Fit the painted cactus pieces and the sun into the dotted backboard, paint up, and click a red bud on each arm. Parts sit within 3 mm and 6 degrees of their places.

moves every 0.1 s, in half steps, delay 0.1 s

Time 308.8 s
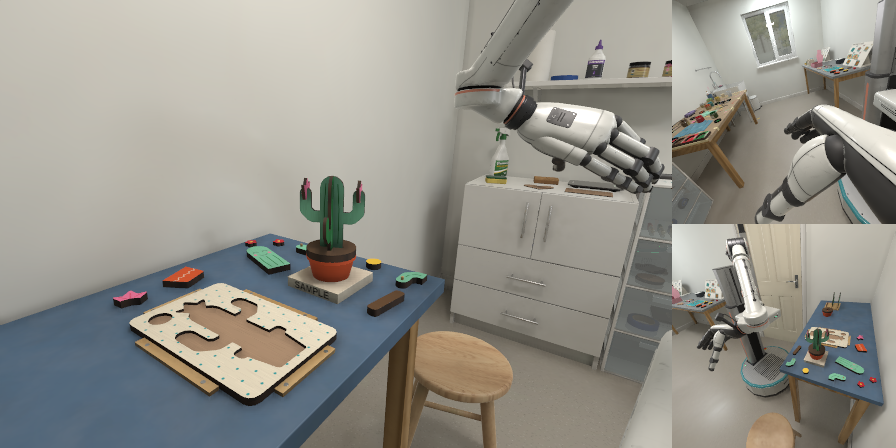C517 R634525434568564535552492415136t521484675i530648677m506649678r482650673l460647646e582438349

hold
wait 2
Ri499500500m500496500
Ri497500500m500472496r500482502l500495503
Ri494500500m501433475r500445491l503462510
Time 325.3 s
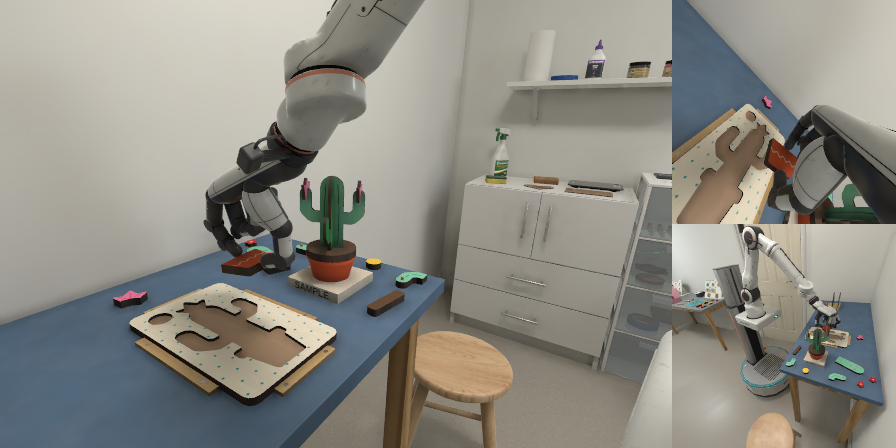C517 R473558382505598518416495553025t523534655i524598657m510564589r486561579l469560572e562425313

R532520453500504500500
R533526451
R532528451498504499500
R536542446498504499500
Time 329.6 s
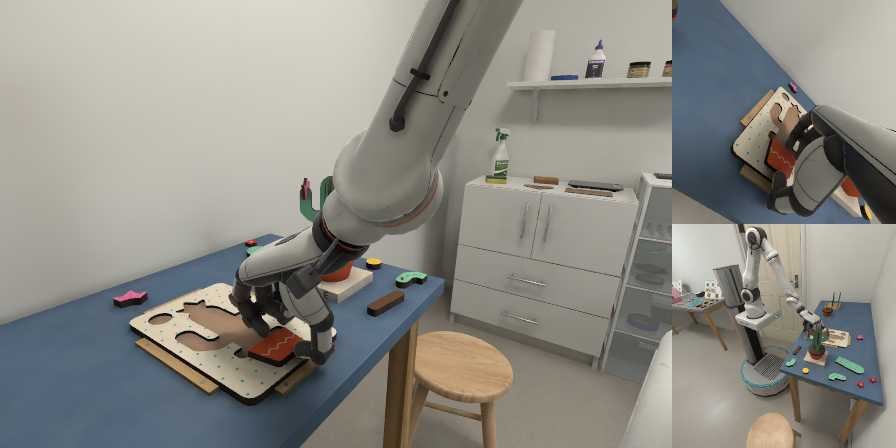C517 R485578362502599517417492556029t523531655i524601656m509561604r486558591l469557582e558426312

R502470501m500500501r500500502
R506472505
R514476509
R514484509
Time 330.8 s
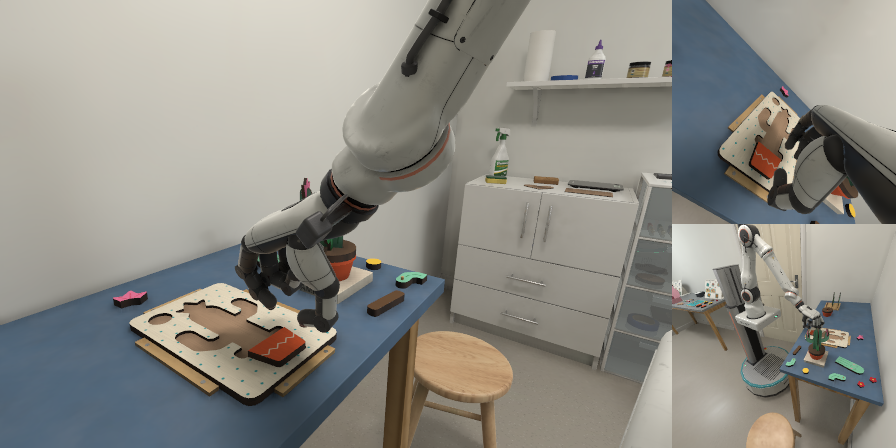C517 R487565364501599517417492556020t524538655i524597656m509561605r486557594l470555585e571421305

R503452499i500496500
R502458501500500500500i500497500
R502462501t500498500i500499500
R504464502t500499500
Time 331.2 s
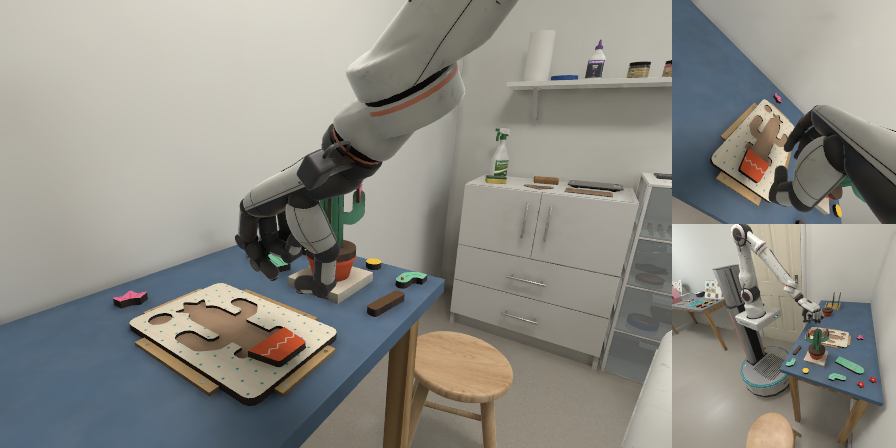C517 R487554364501599517417491556016t524540655i524593656m509561605r486557594l470555585e579419300

R504464500t500500499i500499500
R504466500t501505498i501495498m500500497r500500497l500501498
R504466500t500502500i500499500m499500500r499500500l500501500
R506462501r500500501l500500501
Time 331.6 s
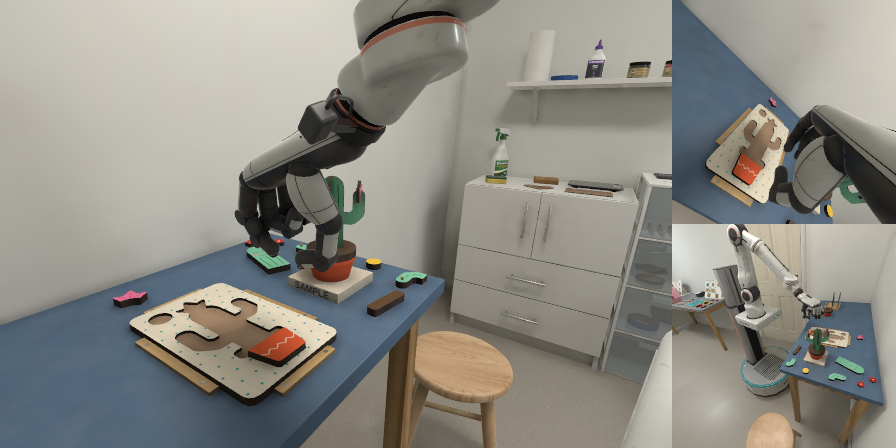C517 R488547364501599517418492556013t524542653i525590655m509561604r486557592l470556583e585419296

R506460501
R509452500499500502500m500501501
R510446498497500501500
R516436499496502500500
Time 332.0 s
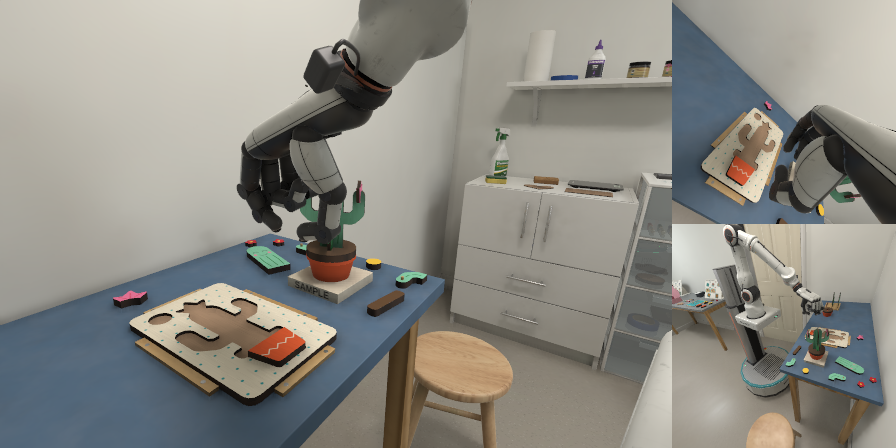C517 R489537364500599517418491556014t524542654i524592656m509562605r486557594l469555585e593419291

R524426500495502502500
R537422501491502505500
R552432506488504508500
R565444512483504508500
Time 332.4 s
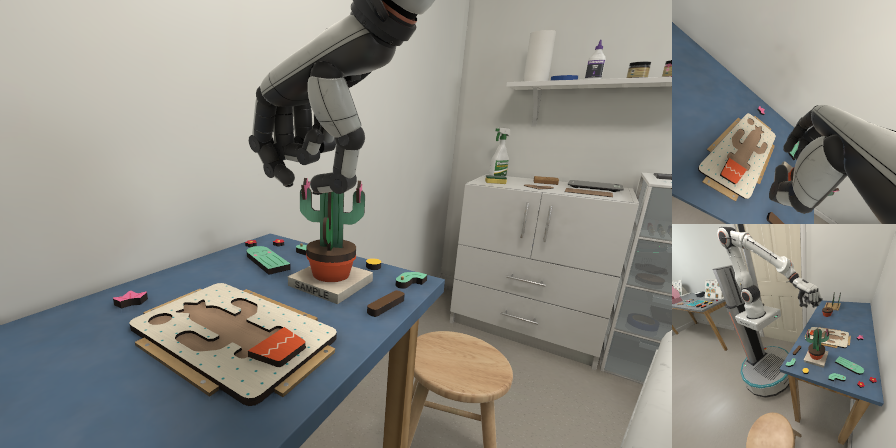C517 R496521363497599512419491558014t524542654i524592656m509562606r486557594l469555585e604421281

R571464522481506509500
R573478533480508511500
R573492542477508511500
R571500550475508515500
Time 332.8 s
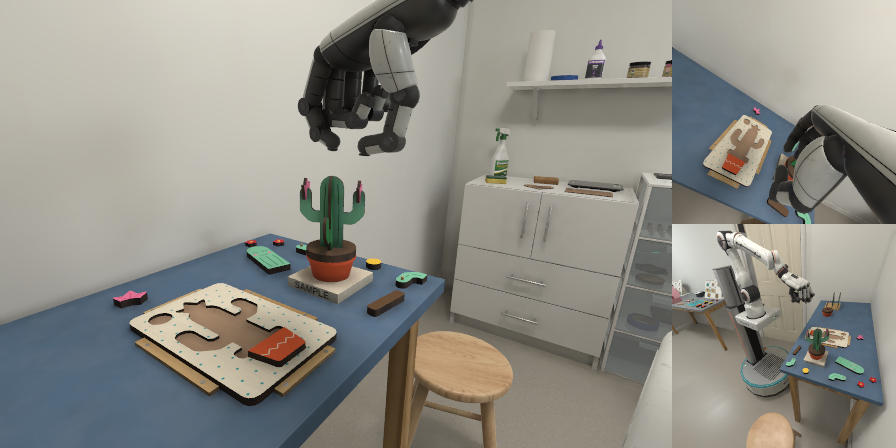C517 R510514368488599498422492563014t524542654i524592656m509562606r486557594l469555585e603422272

R568512558475508515500
R563534564477508516500
R556560565478508514500
R543582559482508510500
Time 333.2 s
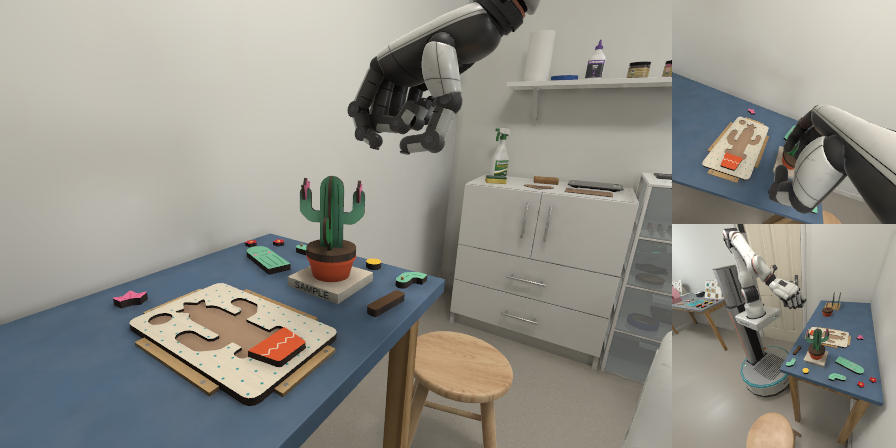C517 R523518380475595483427493568014t524542654i524592656m509562605r486557594l469555585e591419284

R528598548488506508500
R518602537493504506500
R514602533494504504500
R513602530494504504500
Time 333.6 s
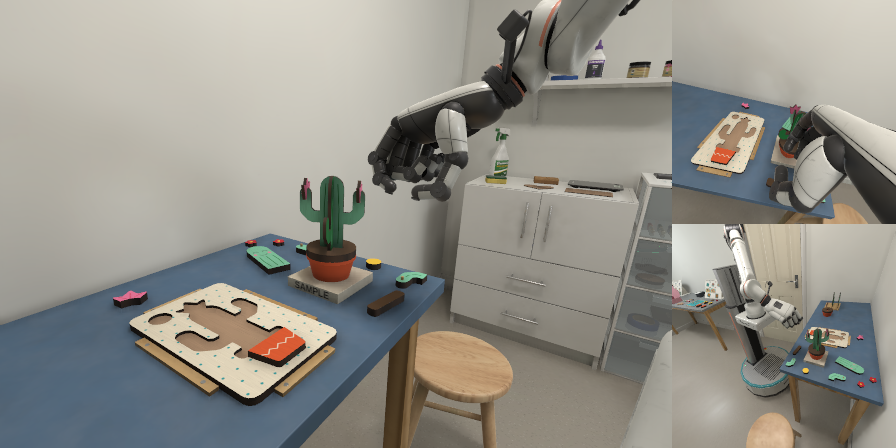C517 R529538390468591474429495571014t524542654i524592656m509562606r486557594l469555585e587420309

R510604527496504505500
R508604526497504503500
R507596523497504503500
R506580516
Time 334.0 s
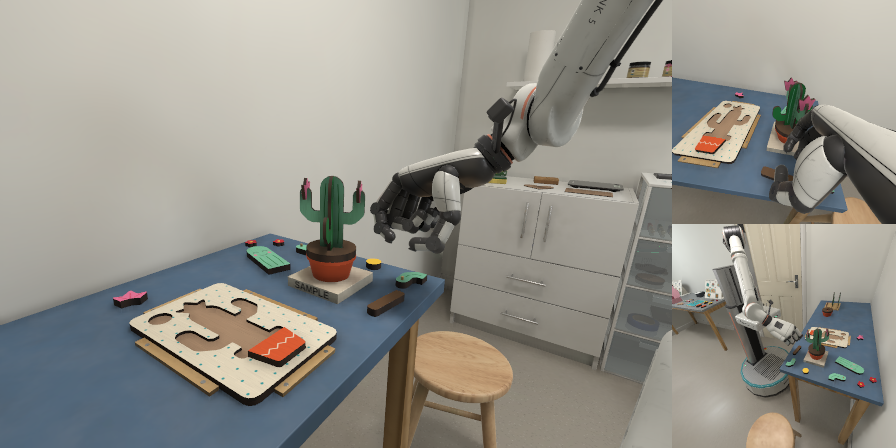C517 R530560396464589470431496572014t524542654i524592656m509562606r486557594l469555585e585428333

R503558508
R502526501
R501506498
hold
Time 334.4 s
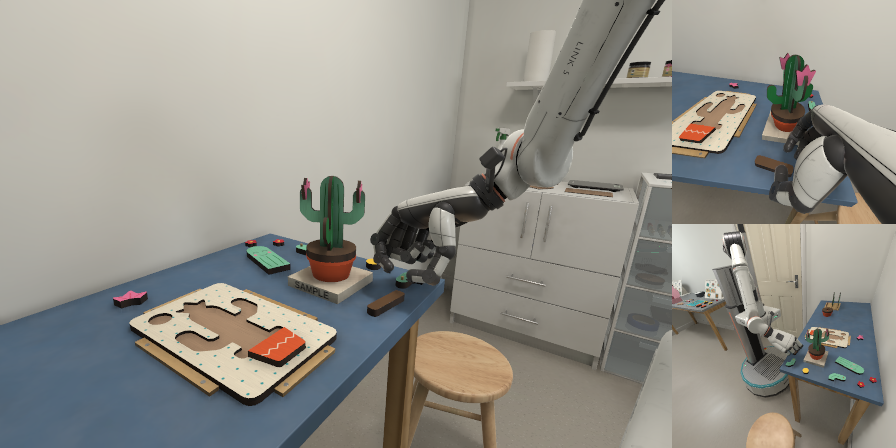C517 R531570398463588470431496573014t524542654i524592656m509562606r486557594l469555585e585432340

hold
hold
hold
R499500497
R498500495
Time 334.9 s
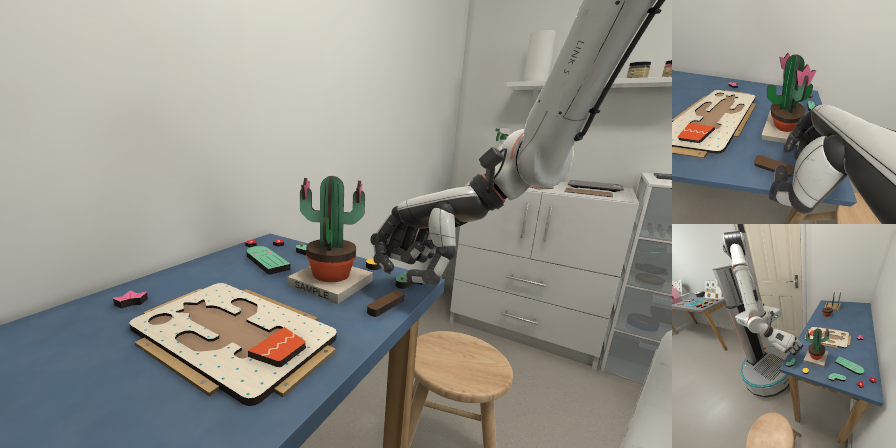C517 R531570398463588471432496573014t524542654i524592656m509562606r486557594l469555585e585431339

hold
R501498498
hold
hold
R489512495499500502500
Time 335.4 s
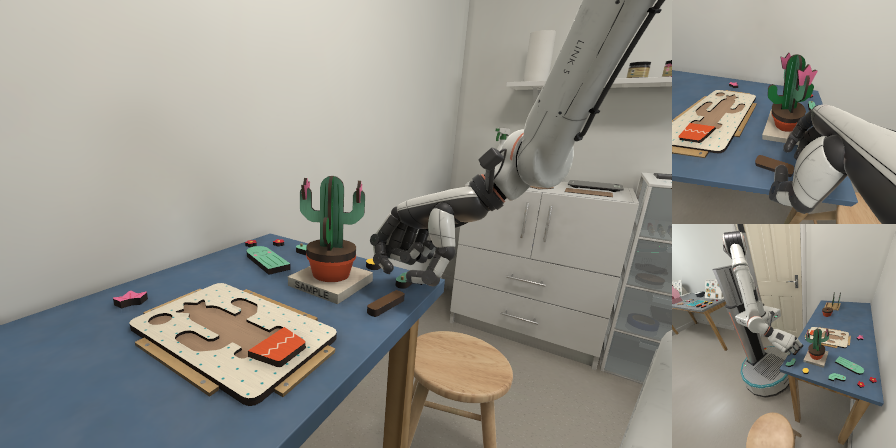C517 R530570398463588471431496573014t524542654i524592656m509562606r486557594l469555585e585431339

R472532489
R472536489
R482524492
R494516495502502501500
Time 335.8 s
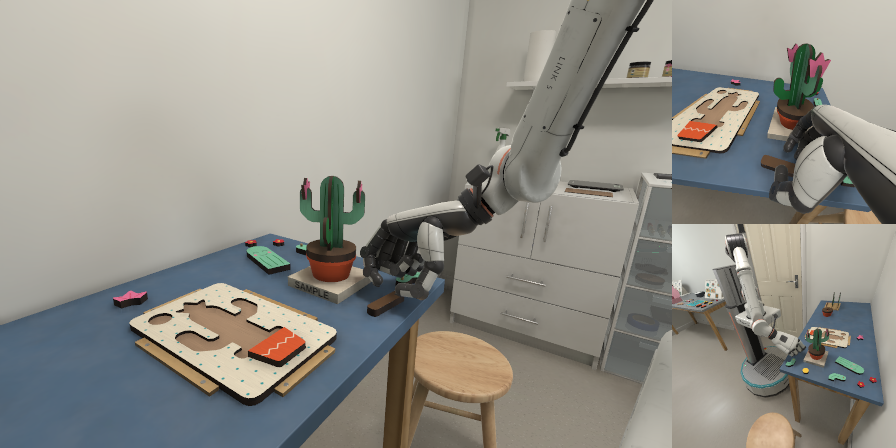C517 R525577396463588470431496573014t524542654i524592656m509562606r486557594l469555585e582435344

R499516497
R501512498
R501508498
R501504498
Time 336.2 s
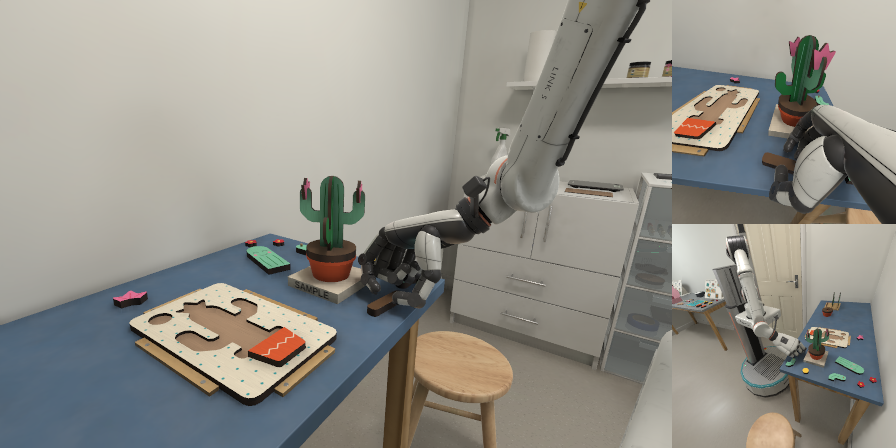C517 R525580396462588471432495573014t524542654i524592656m509562606r486557594l469555585e582436346

hold
hold
R500498500t500504500i500496500
Rt500505500i500495500
hold
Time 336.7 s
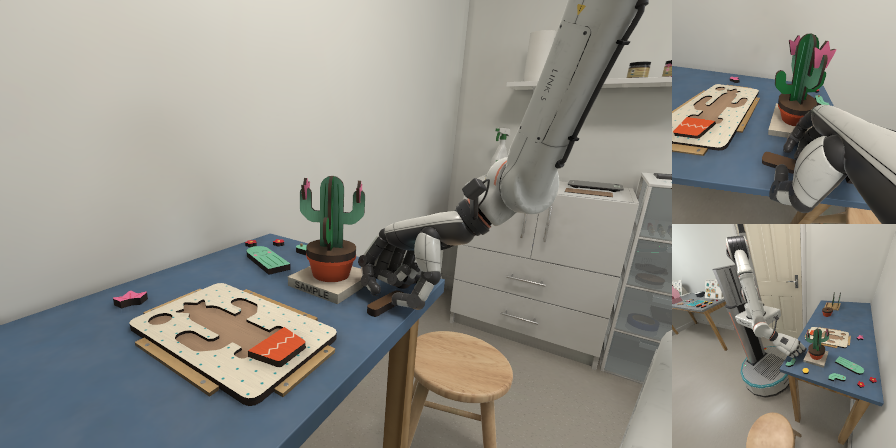C517 R525580396462588471432495573010t524545654i525589657m509562605r486557594l469555585e582436346

Ri501495500
Rt500501500i500495500
Rt500502500i500495500
Rt500503500i500494500
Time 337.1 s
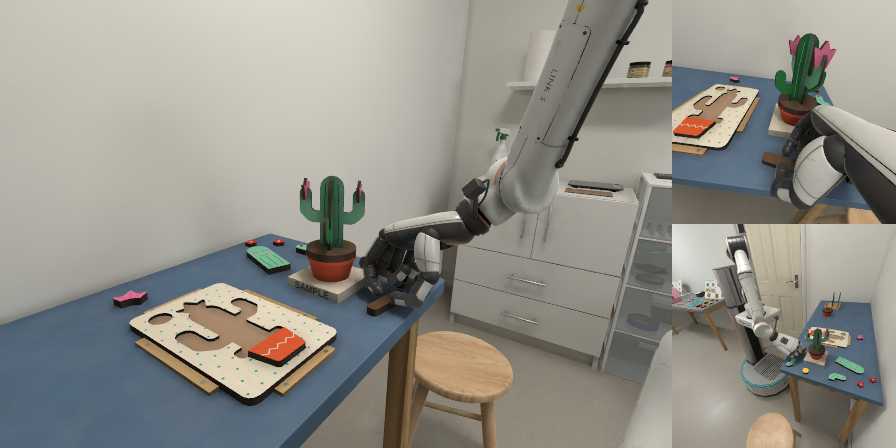C517 R525580396462588471432495573005t524547654i525585657m509562605r486557594l469555585e582436346

Rt500503500i501494499
Rt501501499i501497498l501500499
Rt501505497i501494496m500500496r500500497l501500497
Rt501510495i501491494r500500496l501501496
Rt501511495i502490495m500500495r500500496l501501496
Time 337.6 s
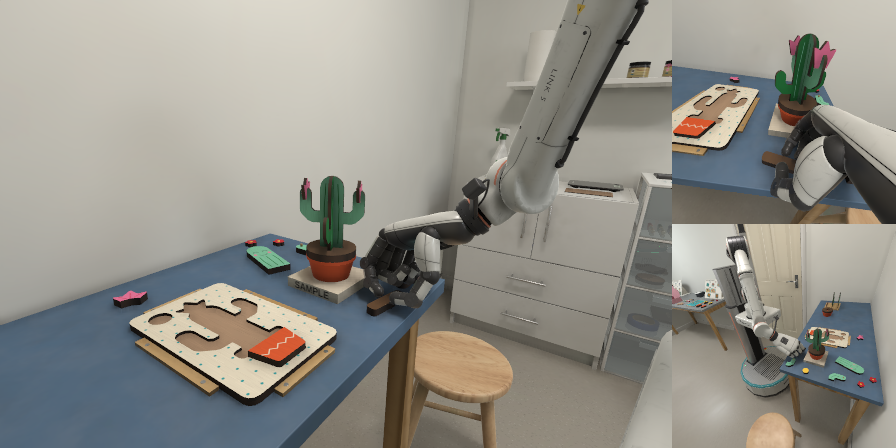C517 R525580396462588471432495573005t525546655i526583657m509562603r486557592l470556583e582436346

R499496497t501512495i502489495m500500495r499500496l501501496
R499480493r499500496l501501497
R496462485500498500500m500500496r500501496l500501497
R485456456500496500500m500500496r500501496l500500497
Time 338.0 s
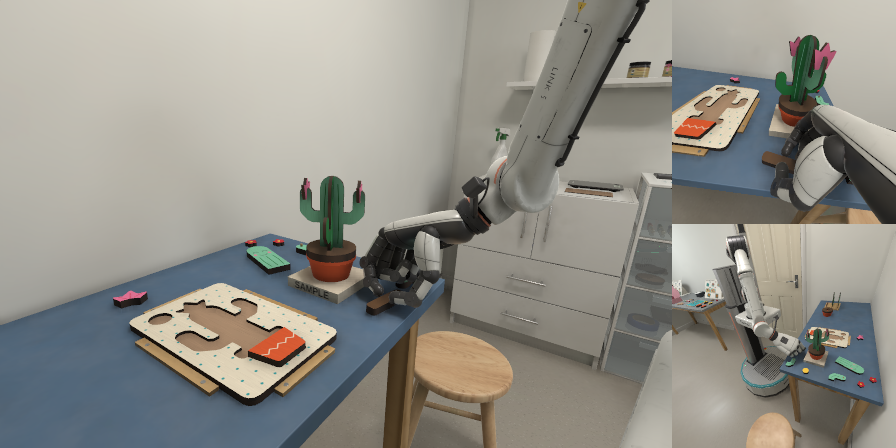C517 R524577395462588471432495573005t524547655i526583657m509562598r486557587l470557578e582434342

R471462425500492500500m500500496r500501496l500501497
R452478412500490500500m500500496r500501496l500501497
R434490414500490500500m500500496r500501497l500501497
R421496424498488499500m500501497r499501497l500501498
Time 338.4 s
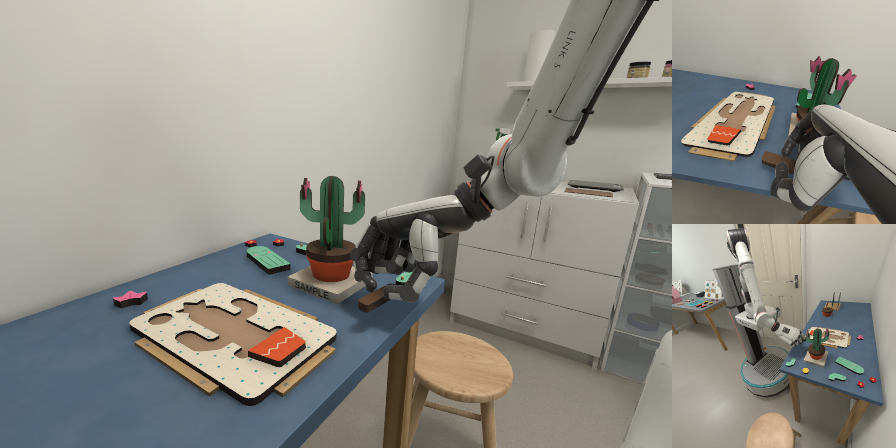C517 R516571380465588470428495569005t524547655i525583657m509562592r486559582l469558574e578427331

R413494436497486501500
R404494449499486502500m500502499r499502499
R400494463499488502500
R395496478499490502500
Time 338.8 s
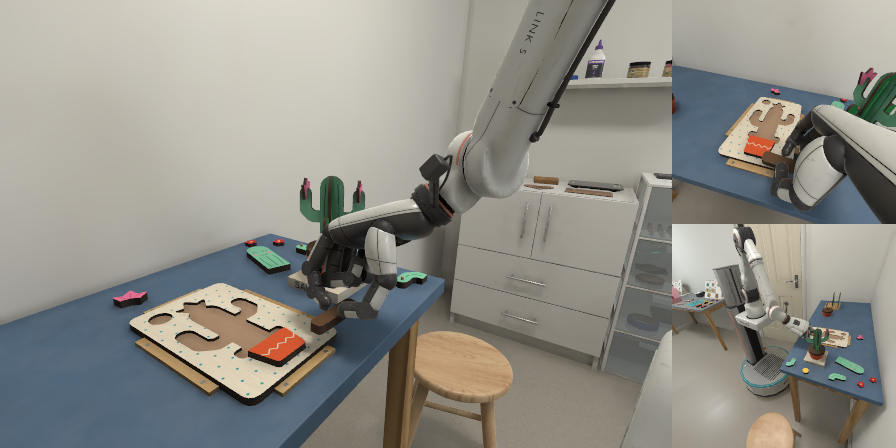C517 R496570366469589466421496562006t524547655i525583657m509564589r485560580l469559573e569428327

R403500495499492502500
R425508505501494503500
R454516510
R480512506500500504500
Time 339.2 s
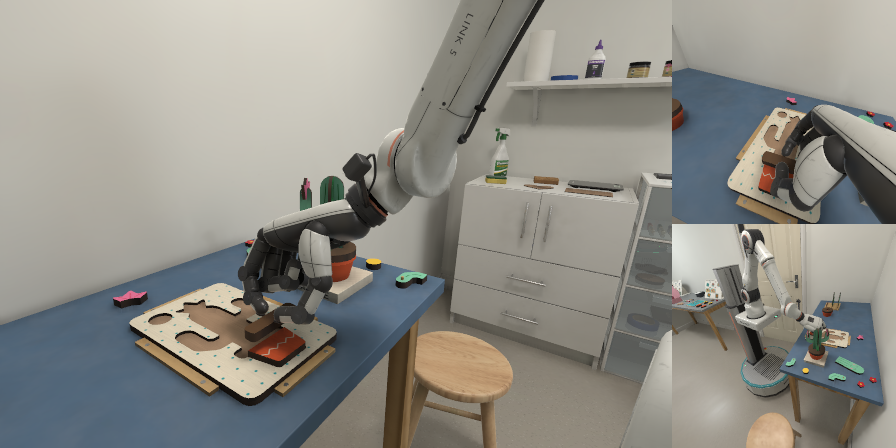C517 R478571365471589463417497556006t524547655i525583657m509564589r485560580l469559573e560432330

hold
hold
hold
R502498501
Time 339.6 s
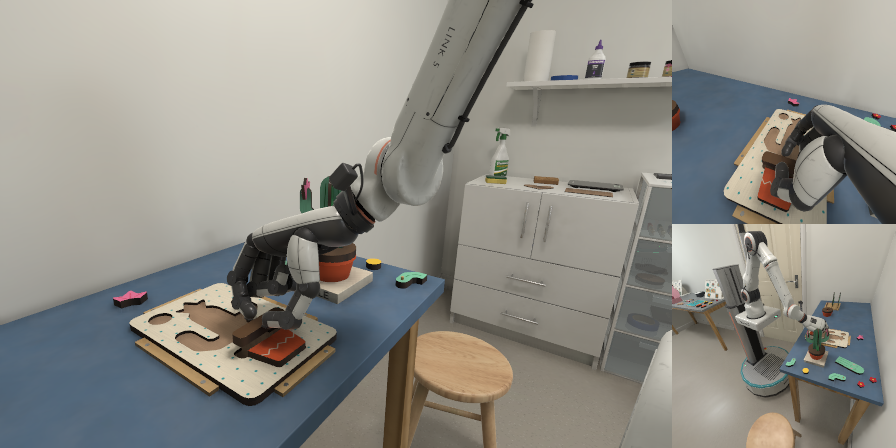C517 R476573365470588463418496556006t524547655i525583657m509564589r485560580l469559573e559433331

hold
R502498501
R504498502
R504498502
hold
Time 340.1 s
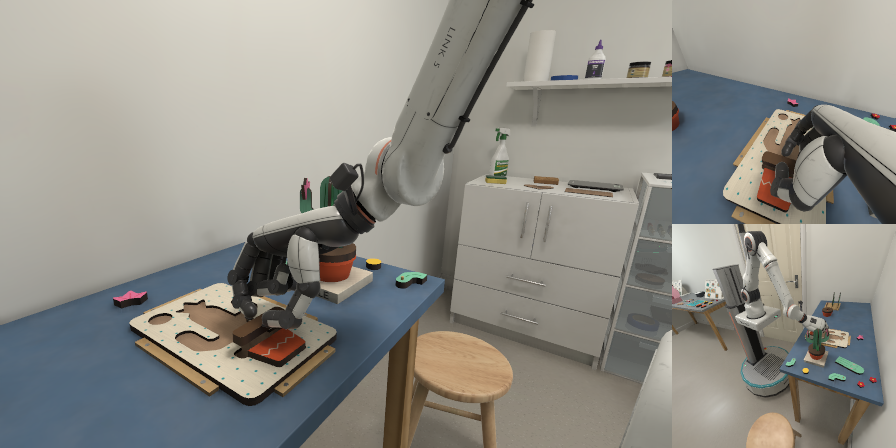C517 R476573366470588463418495557006t524547655i525583657m509564589r485560580l469559573e559433331

hold
R500508500
R497516501
R497518501
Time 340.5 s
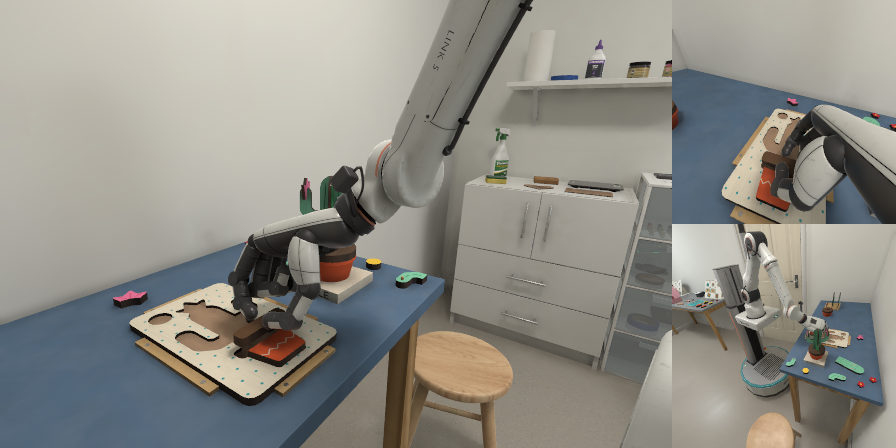C517 R476575366470588463418495557006t524547655i525583657m509564589r485560580l469559573e558434333

R500514500500502500500
R503510499
R503508499
hold
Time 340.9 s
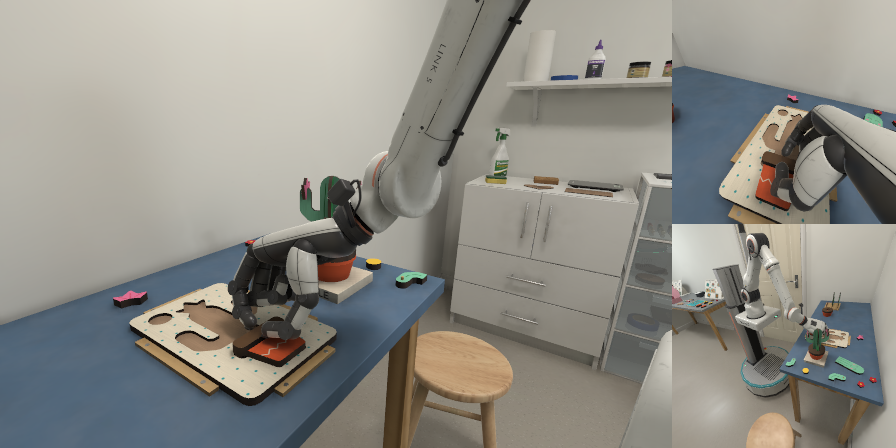C517 R475577366470588463418495557006t524546655i525583657m509564589r485560580l469559573e557435334

hold
R503500497500498500500
R503496497
R506496496500498500500
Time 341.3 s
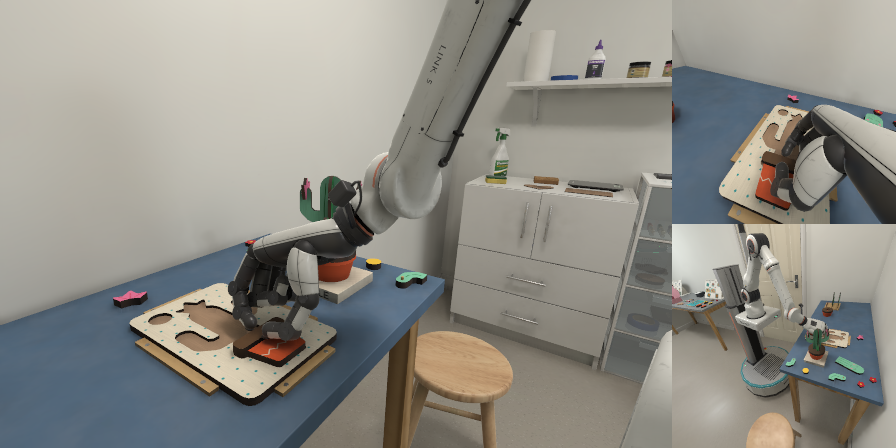C517 R476577366470588463418495557006t524547655i525583657m509564589r485560580l469559573e557435334

R507498494
hold
R503500499
R503502499
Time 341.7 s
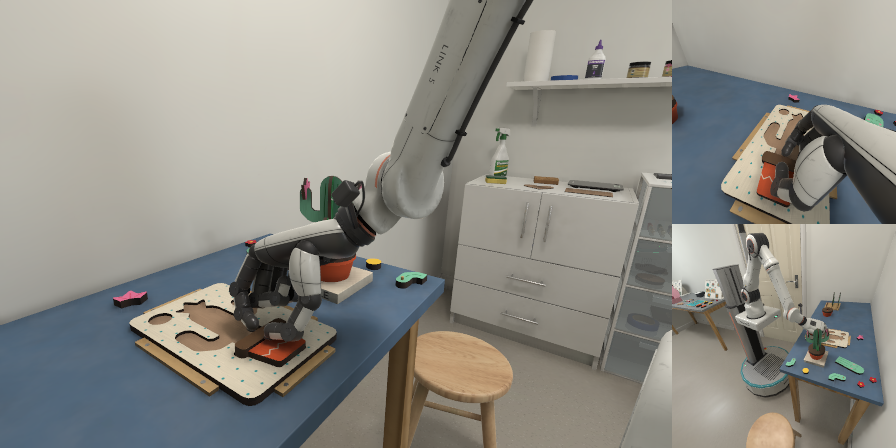C517 R476577366470588463417495556006t524547655i525583657m509564589r485560580l469559573e557435334

R501502498
R501502498
hold
R503500499
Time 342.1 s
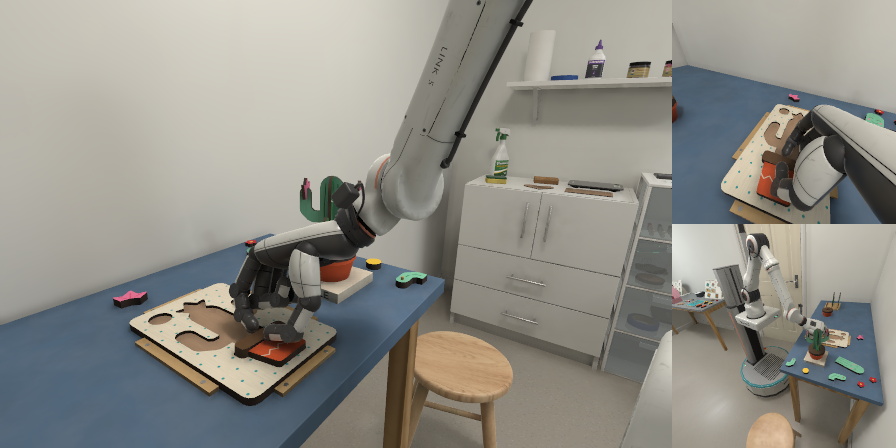C517 R476578366470588463417496556006t525547655i525583657m509564589r485560580l469559573e557435335

hold
Rt500509496i501492497r500501499
Rt500503499i500497499r500500499
Rt500499500i500501500r500499500
Rt500498500r500499500
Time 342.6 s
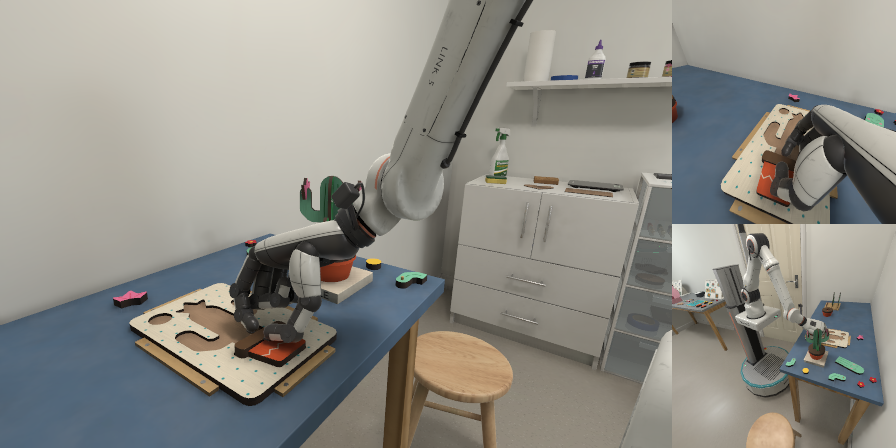C517 R476578366470588463417496556006t525547655i525583658m509564589r486560580l469559573e557435335

Rt500497500i500502499
Rt500496501i500503500r500501500
Rt499495501i499504500
Rt499495500
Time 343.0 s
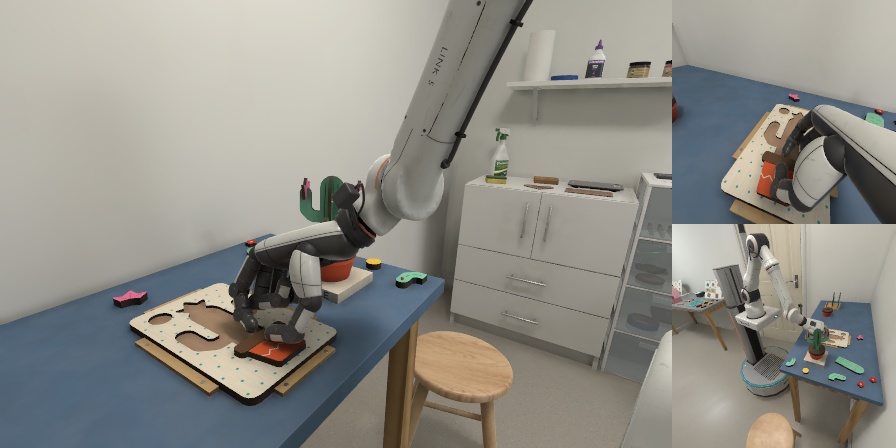C517 R476578365470588463417496556010t525544655i525587657m509564589r486560580l469559573e557435335

Rt499495501
hold
Rt500497501
R501498498
R501496498
R503488499
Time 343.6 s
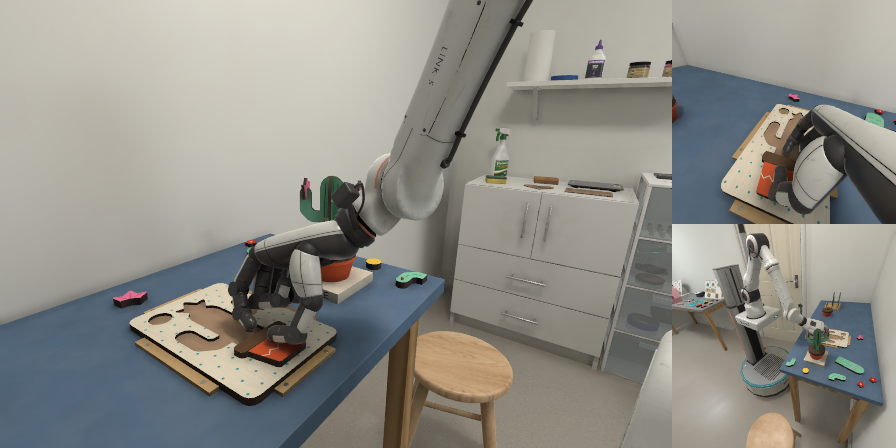C517 R476578365470588463417496556015t525540655i525588657m509564589r486560580l469559573e557435334

R502480501t500501500i500501500m500499502r500499501l500499501
R504472502t500504500m500499507r500499502l500497504
R506468505t500505499i500501499m500497511r501498509l501496505
R518472513i500500499m500498511r500500507l501498507
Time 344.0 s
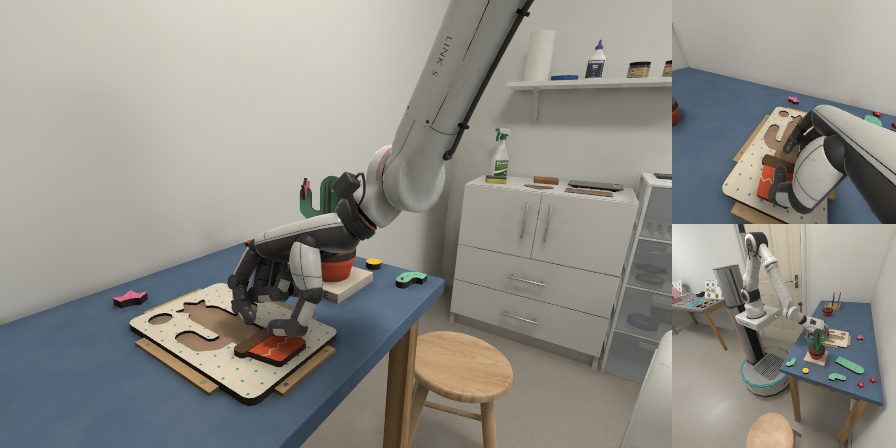C517 R477573366470588463417495556013t525542655i525589657m509563594r486559582l469557575e560433331

R526478521m500500503r500499504
R518488513m500500503r499500503l501499503
R506496505m500500503l501500502
Rm500500503r500500503l501500503
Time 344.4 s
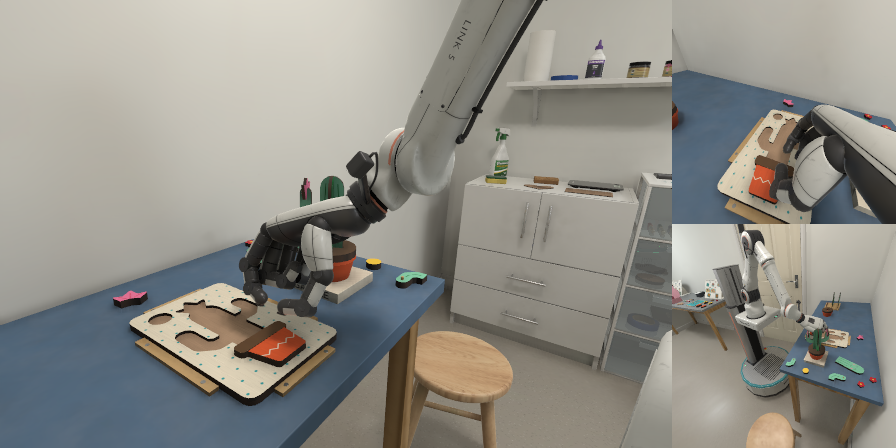C517 R481570369470588463417495556010t525544654i525589657m509561602r486558589l470555581e563431331

Rm500501503r500500503
Rl500500502
Rr500499502
R501498498
hold
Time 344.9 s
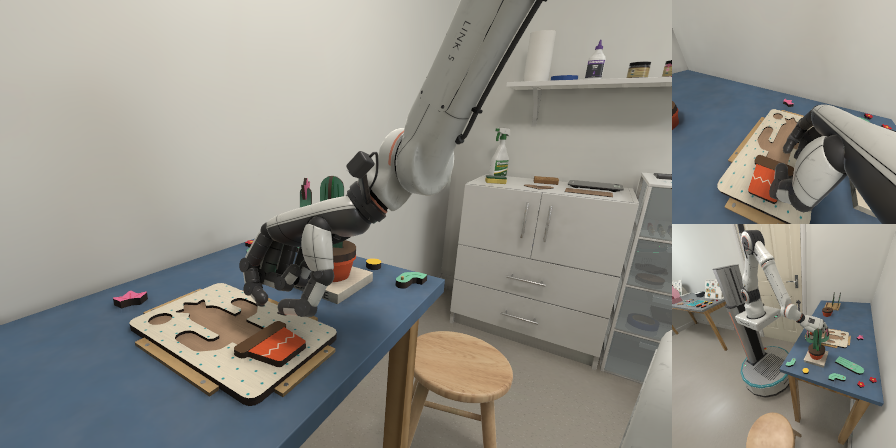C517 R480570369470588463417496556010t525544654i525589657m509562605r486557594l470555585e563431331

R501498498
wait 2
R492472503500502500500t500497500i500503500
R478446510500504500500t499491500i499508500
R460430521503510499500t498487504i498513503
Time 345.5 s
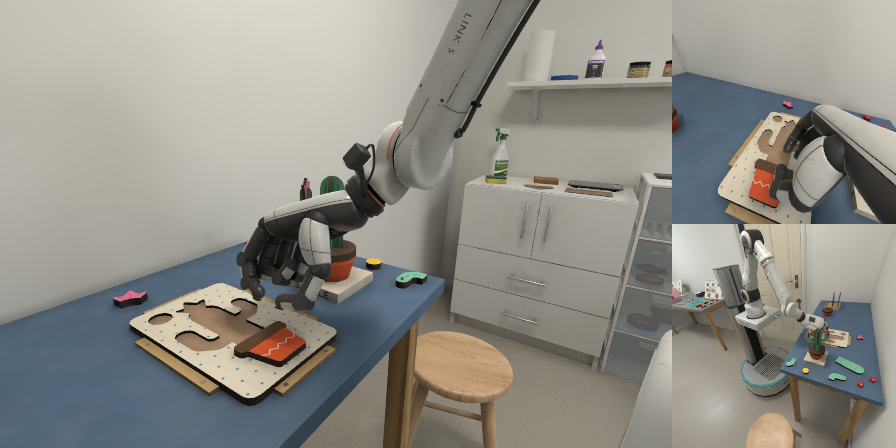C517 R478564370469588464418495557016t524541654i525593657m509562606r486557594l470555585e564429328

R446426532503520499500t494485513i497512510
R437424541503524499500t496491511i498507509
R438430544503526497500i499506507
R439436547503528497500t501499502
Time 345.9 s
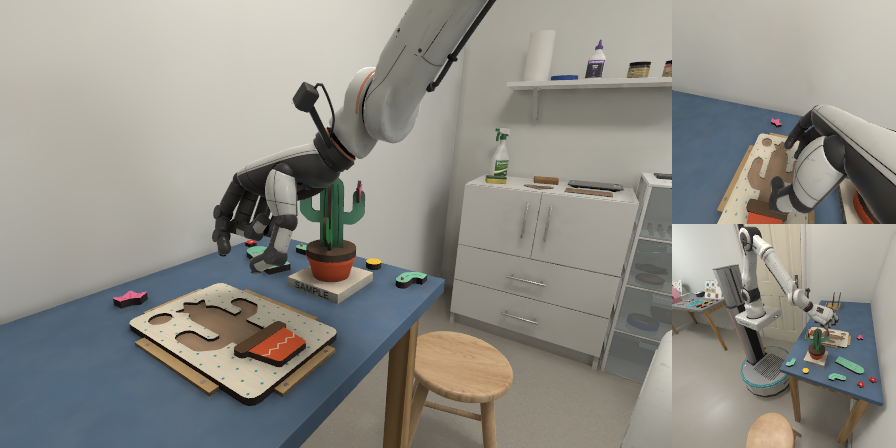C517 R466551377466589469427496568036t520527666i522605666m509562606r486557594l470555585e565427322

R441442548503528499500t501499501i500502502
R452454542503524499500
R464466536503522499500t501499500
R472474533504520500500
